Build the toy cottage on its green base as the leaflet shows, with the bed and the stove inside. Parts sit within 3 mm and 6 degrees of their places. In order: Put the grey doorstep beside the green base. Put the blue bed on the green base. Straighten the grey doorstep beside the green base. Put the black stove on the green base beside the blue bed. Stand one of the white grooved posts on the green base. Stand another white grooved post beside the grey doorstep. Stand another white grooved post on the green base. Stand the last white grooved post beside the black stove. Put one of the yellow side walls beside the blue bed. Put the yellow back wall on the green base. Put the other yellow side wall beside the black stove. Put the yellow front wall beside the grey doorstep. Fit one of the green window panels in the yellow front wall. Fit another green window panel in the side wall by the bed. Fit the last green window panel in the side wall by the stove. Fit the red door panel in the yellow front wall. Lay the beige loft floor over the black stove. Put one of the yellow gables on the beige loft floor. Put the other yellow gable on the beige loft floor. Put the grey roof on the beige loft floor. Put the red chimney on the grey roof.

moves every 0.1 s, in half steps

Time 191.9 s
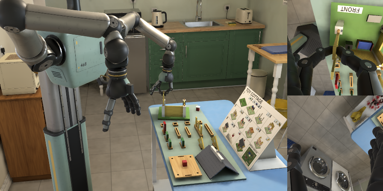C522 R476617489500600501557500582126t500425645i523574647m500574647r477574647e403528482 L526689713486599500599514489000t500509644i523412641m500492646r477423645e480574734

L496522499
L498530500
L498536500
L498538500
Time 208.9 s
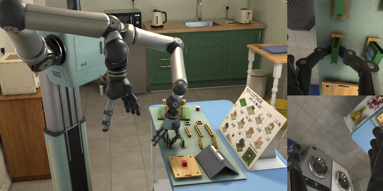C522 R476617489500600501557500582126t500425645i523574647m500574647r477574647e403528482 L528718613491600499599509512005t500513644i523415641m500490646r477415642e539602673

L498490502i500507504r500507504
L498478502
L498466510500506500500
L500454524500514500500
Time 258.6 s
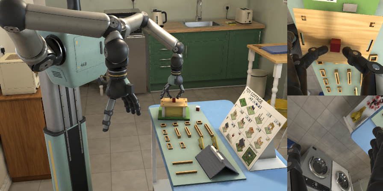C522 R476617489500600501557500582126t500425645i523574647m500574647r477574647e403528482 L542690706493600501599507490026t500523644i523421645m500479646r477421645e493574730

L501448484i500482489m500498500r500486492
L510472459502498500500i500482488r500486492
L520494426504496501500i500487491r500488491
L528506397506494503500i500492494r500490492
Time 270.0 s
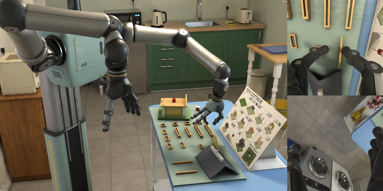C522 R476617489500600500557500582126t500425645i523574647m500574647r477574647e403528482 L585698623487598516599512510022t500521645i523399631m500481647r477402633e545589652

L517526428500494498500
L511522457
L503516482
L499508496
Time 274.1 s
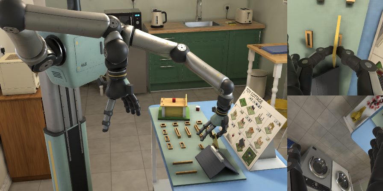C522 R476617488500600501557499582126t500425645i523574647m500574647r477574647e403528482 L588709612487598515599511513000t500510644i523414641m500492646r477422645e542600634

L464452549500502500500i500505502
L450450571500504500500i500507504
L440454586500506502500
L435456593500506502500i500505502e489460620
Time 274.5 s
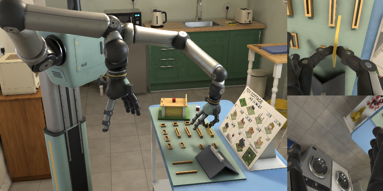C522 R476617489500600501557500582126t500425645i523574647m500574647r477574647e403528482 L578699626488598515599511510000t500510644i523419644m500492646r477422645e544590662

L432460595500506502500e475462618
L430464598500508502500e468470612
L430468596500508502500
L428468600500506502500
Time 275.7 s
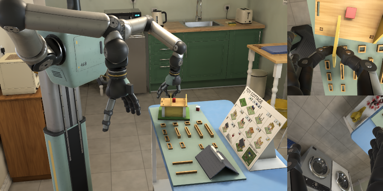C522 R476617489500600501557500582126t500425645i523574647m500574647r477574647e403528482 L534683692489598516599512495000t500510644i523422645m500492646r477422645e498579727

L440500586502506500500e431446530
L448506573502506500500e447456518
L466514547e468478509
L482518525
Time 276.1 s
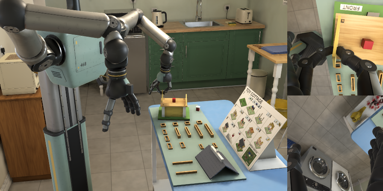C522 R476617489500600501557500582126t500425645i523574647m500574647r477574647e403528482 L523684707489598517599512491000t500510644i523422645m500492646r477422645e486570732

L493516509
hold
L498500500500500500500
hold
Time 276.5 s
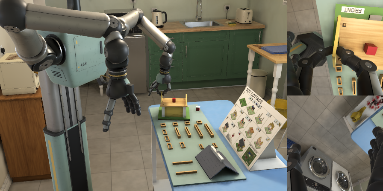C522 R476617489500600501557500582126t500425645i523574647m500574647r477574647e403528482 L523687708489598517599512491000t500510644i523422645m500492646r477422645e486570732

hold
hold
hold
L501500496
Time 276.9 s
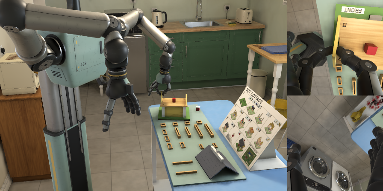C522 R476617489500600501557500582126t500425645i523574647m500574647r477574647e403528482 L523687708489598517599512491000t500510644i523422645m500492646r477422645e486570732

L501500494
hold
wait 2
L496500499
L496504499
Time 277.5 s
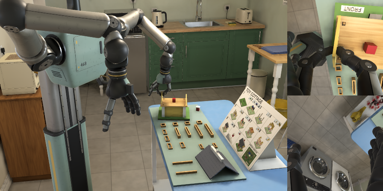C522 R476617489500600501557500582126t500425645i523574647m500574647r477574647e403528482 L523687708489598517599512491000t500510644i523422645m500492646r477422645e487570732

L498508500
L498510500
L496508499
L496508499
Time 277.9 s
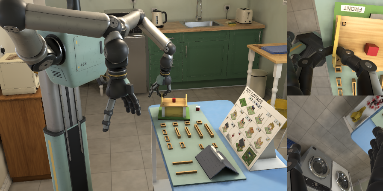C522 R476617489500600501557500582126t500425645i523574647m500574647r477574647e403528482 L523689708489598517599513491000t500510644i523422645m500492646r477422645e488571731

L496508499500500500500
L498508500
L498504502
hold
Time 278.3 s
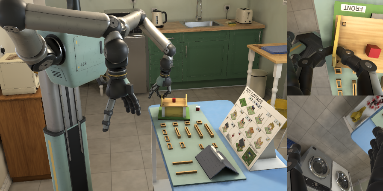C522 R476617489500600501557500582126t500425645i523574647m500574647r477574647e403528482 L523691708489598517599513491000t500510644i523422645m500492646r477422645e489571731

L496498499
hold
Lm500518491
L498500500t500495498m500509496
Lt500501500m500500501
Lm500499500
Lt500501500
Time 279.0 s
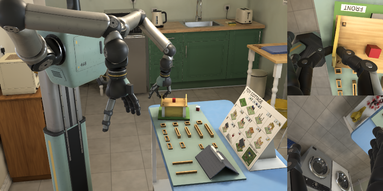C522 R476617489500600501557500582126t500425645i523574647m500574647r477574647e403528482 L523691708489598517599513491002t500511644i523422645m500491647r477422645e489571731

L498498500t500501500m500500499
L498496500t500502500i500498499m500499499r500498499
L496488499t500506500i500495498m500494500r500495498
L496476499t500510500i500488494m500490500r500486492
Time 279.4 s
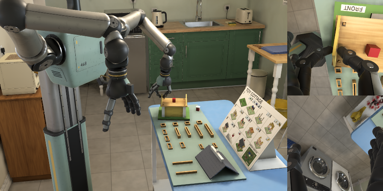C522 R476617489500600501557500582126t500425645i523574647m500574647r477574647e403528482 L523690708489598517599513491008t500514644i523419644m500488646r477419644e489571731

L501468492t500512500i500486492m500488500r500483490
L506466477500498500500t500509500i500487492r500484490
L518474448498496500500i500488491m500495500r500488491
L531484418498494500500i500490493r500492494
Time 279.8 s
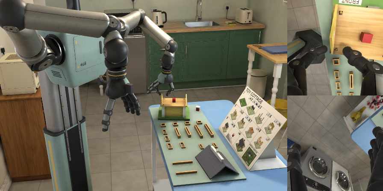C522 R475617489500600500557500582126t500425645i523574647m500574647r477574647e403528482 L526684700489598516599512493028t500524645i523404634m500478646r477402633e490571731

L541492397498494500500i500492494
L547496384496494499500
L547498380496492499500r500499499
L545498380496492499500
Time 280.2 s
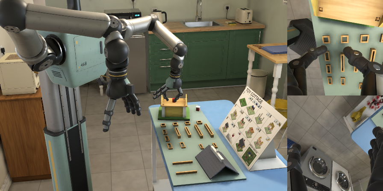C522 R476617489500600500557500582126t500425645i523574647m500574647r477574647e403528482 L537684675489599513599512498029t500524645i523397629m500478646r477398630e508578722

L543500379496492499500
L545502382496492499500
L545502382496492499500r500498498e578522415
L546504378496492497500
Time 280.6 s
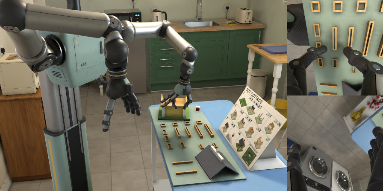C522 R476617489500600500557500582126t500425645i523574647m500574647r477574647e403528482 L547685649488599509599511504029t500524645i523397629m500478646r477399631e526584705

L548504378496492497500e568508399
L543506381496492499500e561498394
L547504382494492497500e553490393
L545506382494492497500e546492388
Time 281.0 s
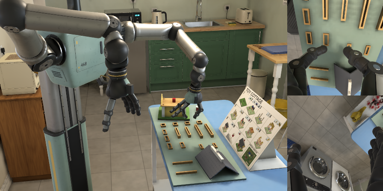C522 R476617489500600500557500582126t500425645i523574647m500574647r477574647e403528482 L558687622489599506599511510029t500524645i523397629m500478646r477399631e539584682

L544508386496492497500e536502384
L545508384496492497500e527508381
L545510382496494497500
L545512384496494497500
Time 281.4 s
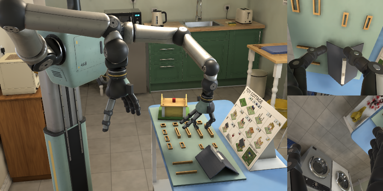C522 R476617489500600500557500582126t500425645i523574647m500574647r477574647e403528482 L569689596489599503598510515029t500524645i523397629m500478646r477399631e545585657

L544514387496492497500
L544514389495492495500
L538516401495494495500
L531518418496494497500
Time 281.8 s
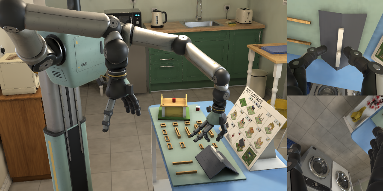C522 R476617488500600501557500582126t500425645i523574647m500574647r477574647e403528482 L578693573491600500597509520029t500524645i523397629m500478646r477399631e543590630

L521518447498496498500
L510516475
L503512494
hold
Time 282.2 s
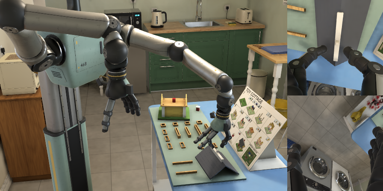C522 R475617488500600501557499582126t500425645i523574647m500574647r477574647e403528482 L580696567491600499597509521029t500524645i523397629m500478646r477399631e537594615

hold
L497498504
hold
Lr500498498
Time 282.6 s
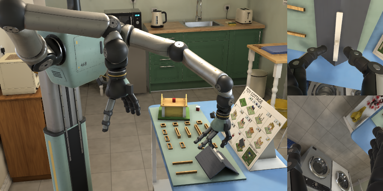C522 R476617489500600501557500582126t500425645i523574647m500574647r477574647e403528482 L581696567491600499597509521029t500524645i523397629m500478646r477399631e537594615

L495510503t500497500m500503500
L497528506t500496500m500504500
L497540508498500500500
L495542505t500496500m500504500
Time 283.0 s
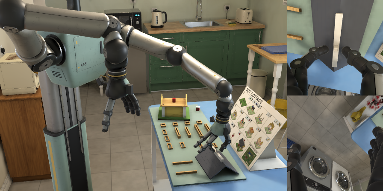C522 R476617488500600501557500582126t500425645i523574647m500574647r477574647e403528482 L581703567491600498597509521022t500521644i523397629m500481646r477400631e535598612

L495534505t500496500m500504500
L496516501t500496500m500504500
L495504503t500496500m500504500
Lt500496500m500504500
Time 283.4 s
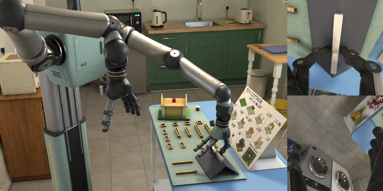C522 R476617488500600501557499582126t500425645i523574647m500574647r477574647e403528482 L581707567491600498597509521014t500517644i523397629m500485646r477400631e531602608

Lt500496500m500504500
Lt500496500m500504500
Lt500501500m500504500
L495496505t500497499m500505498r500498498
Lt500490496i500503502m500515493r500501500
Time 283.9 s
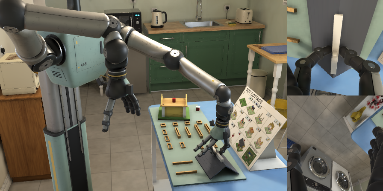C522 R476617488500600501557499582126t500425645i523574647m500574647r477574647e403528482 L581707567492600498597509521009t500515645i523397629m500489646r477400632e532602608

Lt500483493i500506505m500524487r500504503
Lt500482492i500506505m500526486r500506505
Lt500482492i500506505m500526486r500505504
L493494505i500506505r500503502
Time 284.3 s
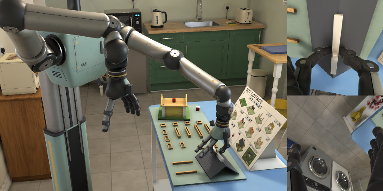C522 R476617488500600501557500582126t500425645i523574647m500574647r477574647e403528482 L581707567492600498597509521006t500513644i523404635m500490646r477408638e532602608

L493482505i500507505r500503502
L492466513500496500500i500507505
L487446530500492500500i500504503r500503502
L484432552500488500500i500504503r500503502
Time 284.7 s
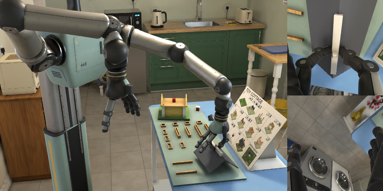C522 R476617488500600501557499582126t500425645i523574647m500574647r477574647e403528482 L580699571492600498596508525006t500513644i523411640m500490646r477411640e538597619

L480428574500482500500i500502501
L473430593500478500500i500501500e532454633
L469438605500474502500e518450630
L466444610500472502500e504450626
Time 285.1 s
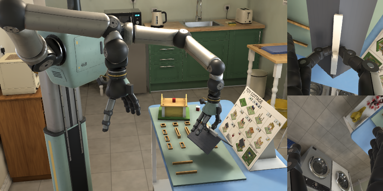C522 R476617489500600501557500582126t500425645i523574647m500574647r477574647e403528482 L574685591493600497591507542005t500513644i523416643m500490646r477413641e546587650

L466450612500472502500e495456619
L464456616499470504500e483466619
L466460616499470504500e471482617
L466464616502470502500e460490611
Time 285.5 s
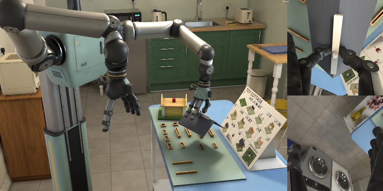C522 R476617489500600501557500582126t500425645i523574647m500574647r477574647e403528482 L567676616494600495579508561005t500513644i523417644m500490646r477413641e541579678

L465466618502470502500e453494608
L465468618500470502500e445492607
L465472620500470502500
L465474618502470500500
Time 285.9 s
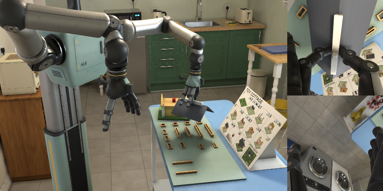C522 R476617489500600501557500582126t500425645i523574647m500574647r477574647e403528482 L560669642494600494563509577005t500513644i523417644m500490646r477413641e528578702

L465480620502470500500
L466482616500470500500
L465486618500470502500
L465490620502468502500
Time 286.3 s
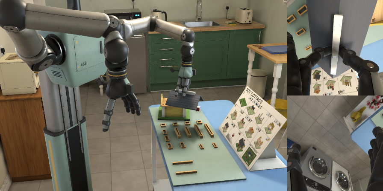C522 R476617489500600501557500582126t500425645i523574647m500574647r477574647e403528482 L553666668496600492543509590005t500513644i523417644m500490646r477413641e508578721

Re504500503 L465496620502468500500e411486553
Re502500502 L463500620500470500500e414462543
L463508620502470500500e422446532
L468516612502472500500e436454522
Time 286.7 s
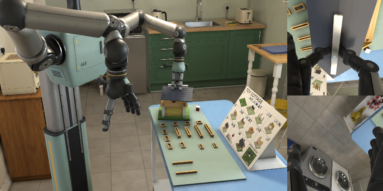C522 R476617489500600501557500582126t500425645i523574647m500574647r477574647e403528482 L546667694497600492521508597005t500513644i523417644m500490646r477413641e489571731

L474530589500478500500
L482542564500482500500
L488538535
L494528513502496498500
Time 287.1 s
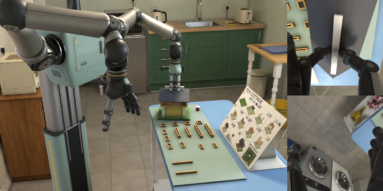C522 R476617489500600501557500582126t500425645i523574647m500574647r477574647e403528482 L543676706498600492511508599005t500513644i523417644m500490646r477413641e483568733

L496514501
hold
hold
hold
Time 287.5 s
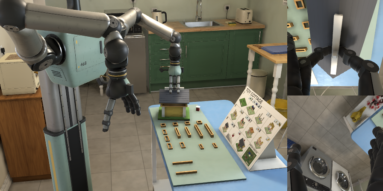C522 R476617489500600501557500582126t500425645i523574647m500574647r477574647e403528482 L542677706498600493511507599005t500513644i523417644m500490646r477413641e483569733

hold
L498502500
L496506499
L496508499
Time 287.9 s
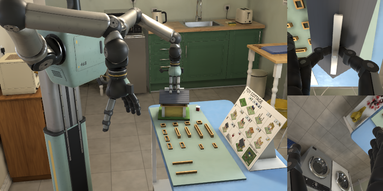C522 R476617489500600501557500582126t500425645i523574647m500574647r477574647e403528482 L542678706498600493511507599005t500513644i523417644m500490646r477413641e483569733

L496506499
L496506499
L496508499
L498508500
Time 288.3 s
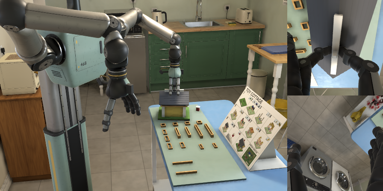C522 R476617489500600501557500582126t500425645i523574647m500574647r477574647e403528482 L542681706498600493511507599005t500513644i523417644m500490646r477413641e484569733

L498508500
L496508497
L496508497
L498508500
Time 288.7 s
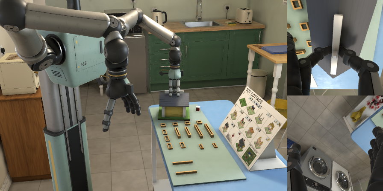C522 R476617489500600501557500582126t500425645i523574647m500574647r477574647e403528482 L542683706498600493511507599005t500513644i523417644m500490646r477413641e485569732

L498508500
L496504499
hold
hold
Lt500485493i500495497m500522489
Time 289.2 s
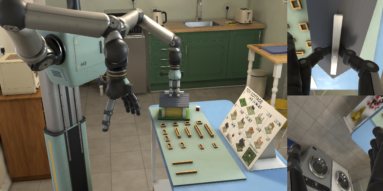C522 R476617489500600501557500582126t500425645i523574647m500574647r477574647e403528482 L542684706498600493511507599005t500513644i523417644m500490646r477413641e486570732

L498502500500500502500t500494497i500498499m500510496
Lt500501500i500500501m500500501
L496500499i500501501m500499500
L496498499t500501500
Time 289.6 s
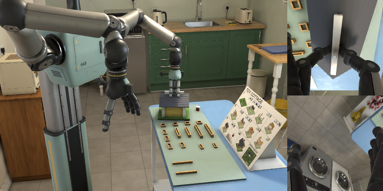C522 R476617489500600501557500582126t500425645i523574647m500574647r477574647e403528482 L542684706498600493511508599009t500515644i523417644m500488647r477413641e487570732

L498494500t500501500m500500499
L500484502t500502500i500497498m500497500r500497498
L507474505500502498500t500507500i500493496m500493500r500494496
L532464513500508498500t500510500i500490493m500488500r500492494
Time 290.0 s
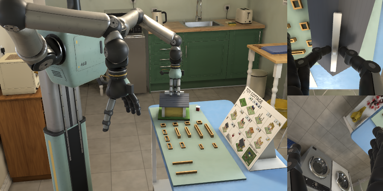C522 R476617489500600501557500582126t500425645i523574647m500574647r477574647e403528482 L543681706498600493511508599014t500517645i523414642m500485646r477410640e486569732

L563460526502514500500t500512500i500490493m500487500r500492494e536512488
L589470536502520500500t500510500i500491493
L605484541502522500500i500490492r500495496
L613498544502522498500
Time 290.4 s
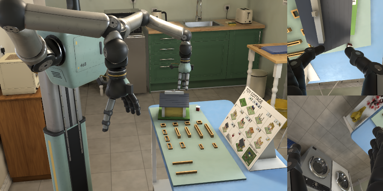C522 R476617489500600501557500582126t500425645i523574647m500574647r477574647e403528482 L562675714497600494524507597038t500528645i523403634m500473647r477405636e497572728

L607512541502522498500r500496497
L585526536502520498500i500497498
L563538526502516498500r500496497
L536554516r500496496
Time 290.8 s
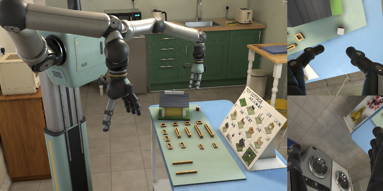C522 R476617489500600500557500582126t500425645i523574647m500574647r477574647e403528482 L580680721496600494537507593040t500530645i523397629m500472647r477402633e516582715

L511568506r500496496
L497586504
L496596501i500498498r500498498
L496592499
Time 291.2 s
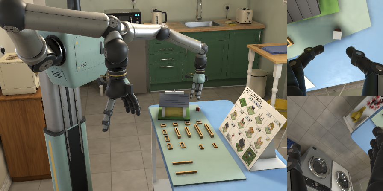C522 R476617489500600501557500582126t500425645i523574647m500574647r477574647e403528482 L583699723496600495539506592040t500530645i523399631m500472647r477402633e523591708

L498572500r500495496e520542463
L498548500
L498526500
L494510501
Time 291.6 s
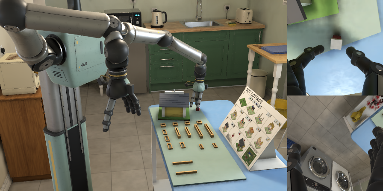C522 R476617489500600501557500582126t500425645i523574647m500574647r477574647e403528482 L583712723496600495539506592040t500530645i523399631m500472647r477399631e526598702

Lr500498498
hold
hold
L498510500t500499500i500498498m500502500
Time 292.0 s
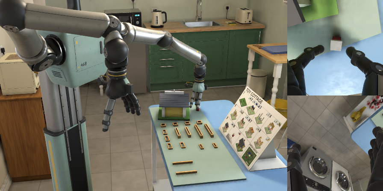C522 R476617489500600501557500582126t500425645i523574647m500574647r477574647e403528482 L583712723497600495539506592040t500530645i523399631m500472647r477400631e525598702

L498524500t500496500m500505500
L496530497
L496528497t500496500m500505500
L496518499t500496500m500505500
